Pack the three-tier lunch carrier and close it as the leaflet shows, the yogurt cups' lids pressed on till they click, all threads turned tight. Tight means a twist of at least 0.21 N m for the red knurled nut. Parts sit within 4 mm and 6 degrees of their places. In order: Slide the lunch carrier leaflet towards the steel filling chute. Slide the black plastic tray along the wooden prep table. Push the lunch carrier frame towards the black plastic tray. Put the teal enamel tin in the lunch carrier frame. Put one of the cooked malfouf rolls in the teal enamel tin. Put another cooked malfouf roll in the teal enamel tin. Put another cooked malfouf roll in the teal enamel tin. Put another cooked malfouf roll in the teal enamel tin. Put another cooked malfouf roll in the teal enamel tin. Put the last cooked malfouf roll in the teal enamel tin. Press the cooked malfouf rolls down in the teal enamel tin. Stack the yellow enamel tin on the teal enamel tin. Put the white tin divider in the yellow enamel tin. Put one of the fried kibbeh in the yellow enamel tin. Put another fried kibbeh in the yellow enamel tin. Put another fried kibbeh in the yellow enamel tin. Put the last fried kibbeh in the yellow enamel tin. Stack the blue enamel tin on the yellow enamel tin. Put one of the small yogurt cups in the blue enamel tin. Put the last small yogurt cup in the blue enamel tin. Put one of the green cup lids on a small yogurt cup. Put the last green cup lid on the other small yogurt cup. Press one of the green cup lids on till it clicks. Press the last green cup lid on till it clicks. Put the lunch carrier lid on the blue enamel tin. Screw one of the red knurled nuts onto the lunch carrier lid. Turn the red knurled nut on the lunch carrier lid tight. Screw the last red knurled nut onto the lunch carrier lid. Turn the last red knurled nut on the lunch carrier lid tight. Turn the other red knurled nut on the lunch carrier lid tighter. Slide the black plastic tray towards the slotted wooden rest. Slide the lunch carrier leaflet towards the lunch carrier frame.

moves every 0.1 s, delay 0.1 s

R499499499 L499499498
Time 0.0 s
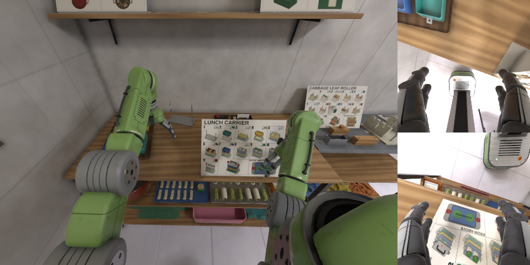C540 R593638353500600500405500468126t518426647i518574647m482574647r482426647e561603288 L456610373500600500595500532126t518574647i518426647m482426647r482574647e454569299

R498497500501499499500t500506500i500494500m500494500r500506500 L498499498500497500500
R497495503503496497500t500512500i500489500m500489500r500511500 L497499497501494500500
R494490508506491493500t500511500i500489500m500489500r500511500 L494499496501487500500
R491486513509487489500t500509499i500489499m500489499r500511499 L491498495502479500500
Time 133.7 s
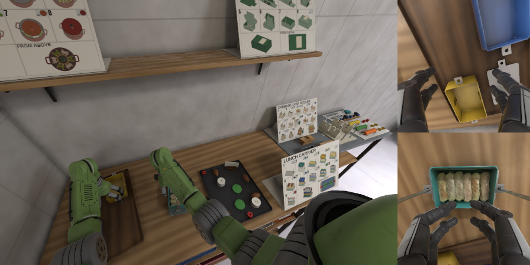C540 R463684353500600500518500402025t518479646i518520646m482520647r482480647e513627294 L390684339500600500401500483106t518562647i518439647m482439647r482561647e427625270

hold
R505503498t500502500i500498500m500497500r500503500
R510509494t500507500i500495500m500494500r500505500
R517517489t500509500r500505500
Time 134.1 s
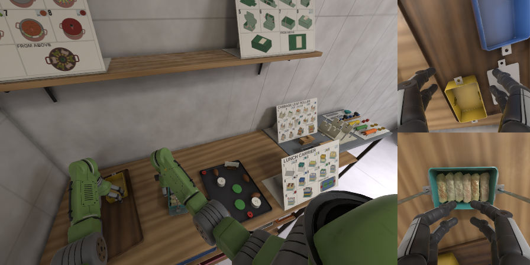C540 R465685352500600500518500402023t518480646i518520646m482519647r482481647e514628293 L390684339500600500401500483106t518562647i518439647m482439647r482561647e427625270

R523522486t500504500i500495500m500494500r500505500
R522523487t500504500i500495500m500495500r500505500
R517520491t500500501i500498500m500499500r500501500
R509516495t500504499i500495498m500494498r500506498
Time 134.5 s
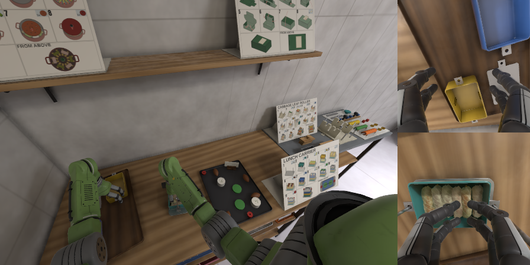C540 R472694348500600500518500402010t518487646i518514647m482513647r482487647e520634287 L390684339500600500401500483106t518562647i518439647m482439647r482561647e427625270

R504511498t500501500i500498500m500499500r500502500
R503505498t500504498i500495498m500494498r500506498
R504500498t500508497i500489496m500488495r500511495
R504495498t500499501i500500501m500501501r500499501
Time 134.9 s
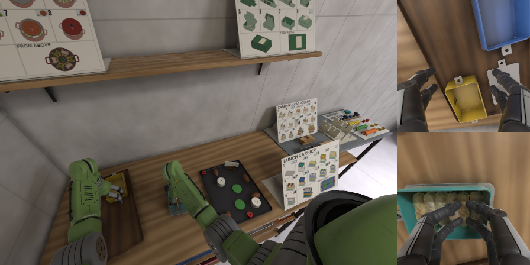C540 R475698347500600500518500402000t518492645i518508645m482509646r482491645e523636285 L390684339500600500401500483106t518562647i518439647m482439647r482561647e427625270

R502490498i500503502m500503501
R495484503
R486480508
R479477512r500499500
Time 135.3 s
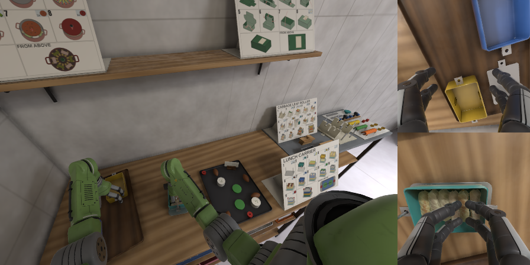C540 R473693348500600501518501402006t518489647i518511646m482511646r482489647e521635286 L390684339500600500401500483106t518562647i518439647m482439647r482561647e426625271

R476476513
R481480511
R488487506
R495494502
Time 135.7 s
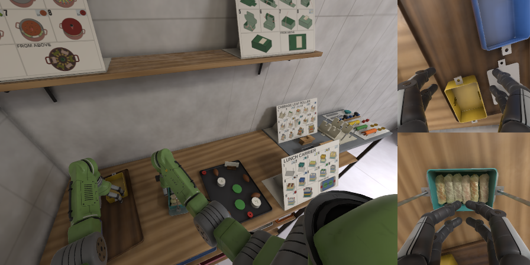C540 R464685353500600500518500402006t518489647i518511646m482511647r482489647e515629292 L390684339500600500401500483106t518562647i518439647m482439647r482561647e427625270

hold
R502499499
R502499499
hold
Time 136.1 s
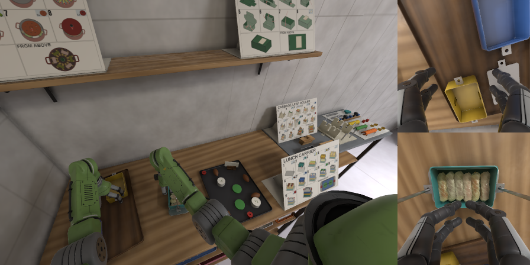C540 R463684353500600500518500402006t518489647i518511646m482511647r482489647e513627294 L390684339500600500401500483106t518562647i518439647m482439647r482561647e427625270

hold
R505504497
R511509494
R519517489
R524522486
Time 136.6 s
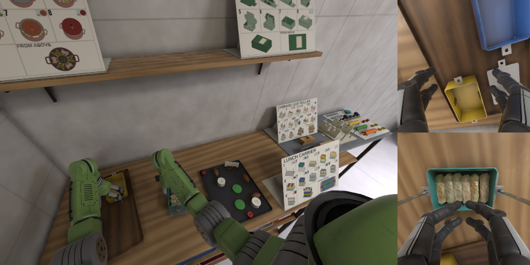C540 R465686352500600500518500402006t518489647i518511646m482511647r482489647e515629292 L390684339500600500401500483106t518562647i518439647m482439647r482561647e427625270

R522524487
R516520491
R509515495
R504510498
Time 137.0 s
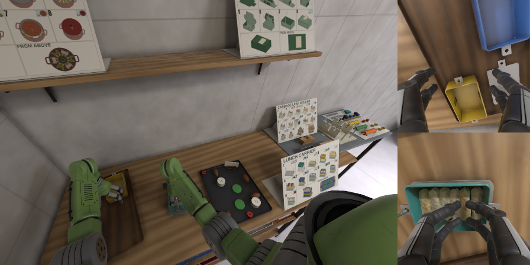C540 R473695347500600500518500402006t518489647i518511646m482511647r482489647e521635286 L390684339500600500401500483106t518562647i518439647m482439647r482561647e427625271

R503504498
R504499497
R503493499
R500488502
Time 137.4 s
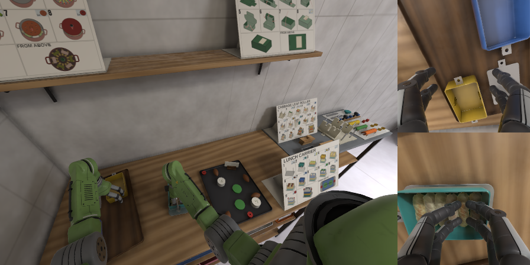C540 R475698346500600500518500402006t518489647i518511646m482511647r482489647e523636285 L390684339500600500401500483106t518562647i518439647m482439647r482561647e427625270

R497491510
R494497516
R495504513
R498508507
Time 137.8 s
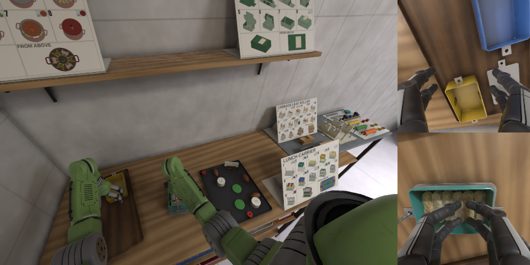C540 R473695351500600500518500402006t518489647i518511646m482511647r482489647e520634289 L390684339500600500401500483106t518562647i518439647m482439647r482561647e427625271

R502508501
R504503499
R505499498
R503494498
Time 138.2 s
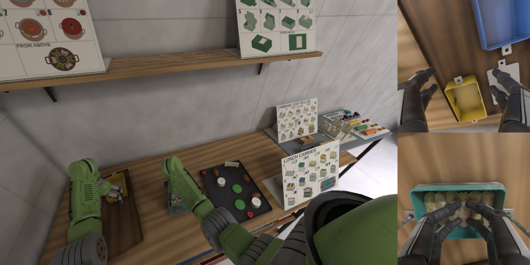C540 R474698352500600500518500402006t518489647i518511646m482511647r482489647e520634290 L390684339500600500401500483106t518562647i518439647m482439647r482561647e427625270

R498487499
R491481500
R483476501
R477474501
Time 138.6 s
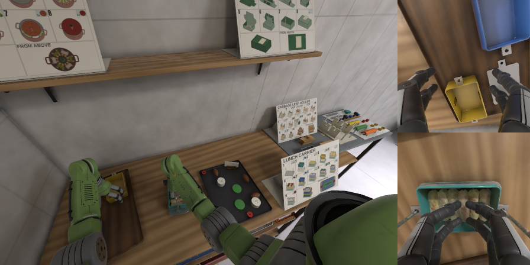C540 R472693352500600501518501402006t518489647i518511646m482511647r482489647e519633290 L390684339500600500401500483106t518562647i518439647m482439647r482561647e427625270

R479477502
R488485501
R495493499
hold
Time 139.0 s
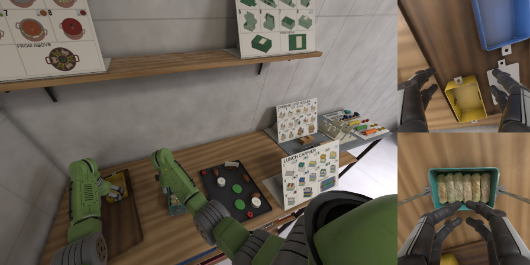C540 R464684353500600500518500402006t518489647i518511646m482511647r482489647e513628294 L390684339500600500401500483106t518562647i518439647m482439647r482561647e427625270

R502499499
hold
hold
hold
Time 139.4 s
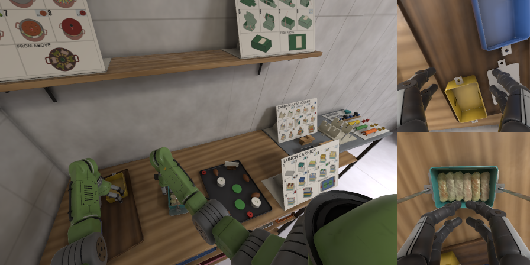C540 R463684353500600500518500402006t518489647i518511646m482511647r482489647e513628294 L390684339500600500401500483106t518562647i518439647m482439647r482561647e427625270

R504504499
R509509498
R516517497
R521523497
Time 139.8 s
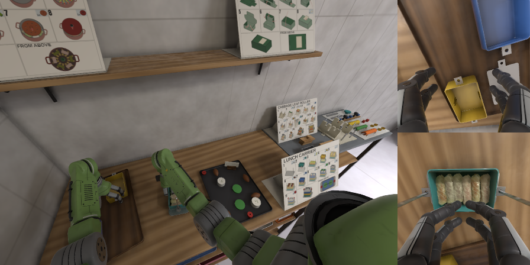C540 R466687353500600500518500402006t518489647i518511646m482511647r482489647e515629293 L390684339500600500401500483106t518562647i518439647m482439647r482561647e427625270

R519524498
R513521499
R507515499
R503509499
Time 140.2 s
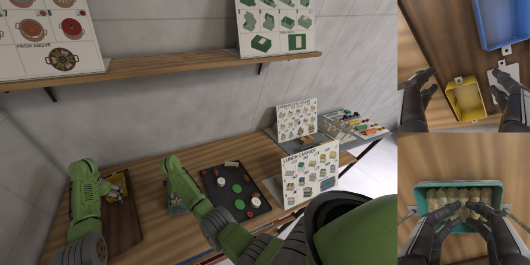C540 R472697352500600500518500402006t518489647i518511646m482511647r482489647e519633290 L390684339500600500401500483106t518562647i518439647m482439647r482561647e427625270

hold
hold
hold
R502500499
R503501498
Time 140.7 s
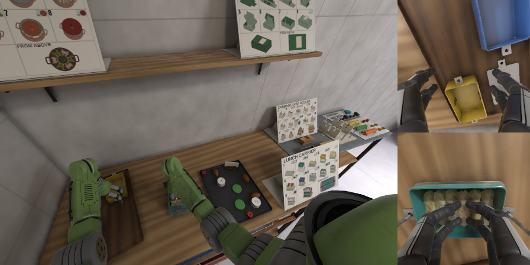C540 R472698352500600500518500402006t518489647i518511647m482511647r482489647e519634290 L390684339500600500401500483106t518562647i518439647m482439647r482561647e427625270

R503501498
R503500498
R503500498
hold
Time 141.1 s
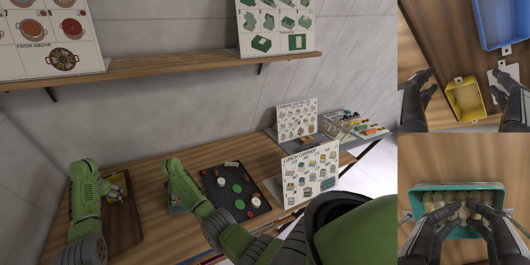C540 R473699352500600500518500402007t518489647i518511647m482511647r482488647e520634290 L390684339500600500401500483106t518562647i518439647m482439647r482561647e427625270

hold
R501496499t500500499
R501493499r500501499
R501491499
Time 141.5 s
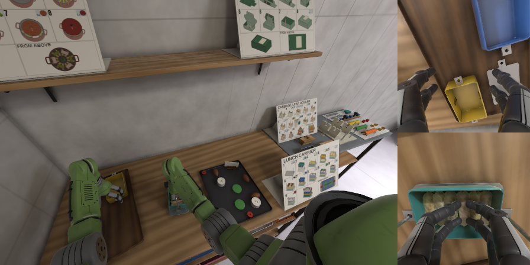C540 R473698352500600500518500402006t518489646i518511647m482511647r482488647e520635289 L390684339500600500401500483106t518562647i518439647m482439647r482561647e427625270

R501491499
R501493500r500499500
Rt500500501
hold
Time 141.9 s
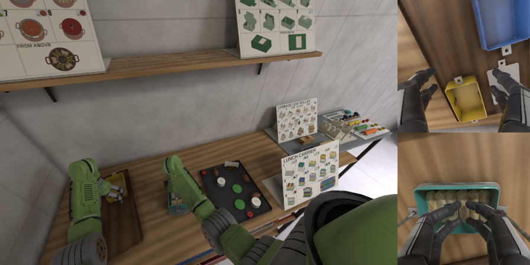C540 R473695352500600500518500402007t518489646i518511647m482511647r482489646e520634289 L390684339500600500401500483106t518562647i518439647m482439647r482561647e427625270

hold
R500499506
R499500512
R498502514
R498505513
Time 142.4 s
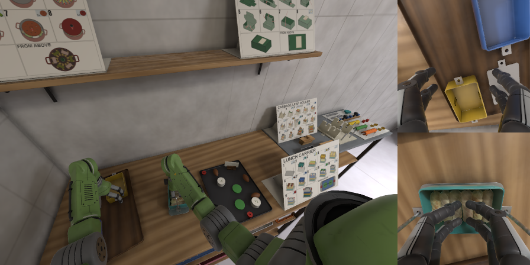C540 R473695355500600500518500402007t518489647i518511647m482511647r482489646e519633292 L390684339500600500401500483106t518562647i518439647m482439647r482561647e427625271

R500507508
R501507502
R501504499
hold
